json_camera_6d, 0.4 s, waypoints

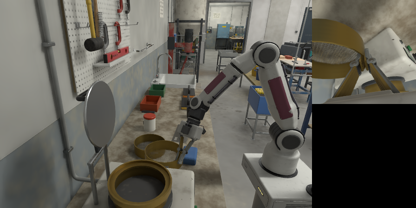R 107 261 963, -36 93 -4, 72 25 -65, 2. Camera 1540, 0 -93 -37
{"arm": {"position": [0.107, 0.261, 0.963], "rotation": [0.599, 0.266, 0.755, 0.715, 0.247, -0.654], "gripper": 0.002}}

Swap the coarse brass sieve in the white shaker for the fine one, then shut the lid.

{"arm": {"position": [0.108, 0.327, 0.990], "rotation": [0.616, 0.270, 0.740, 0.690, 0.268, -0.673], "gripper": 0.000}}
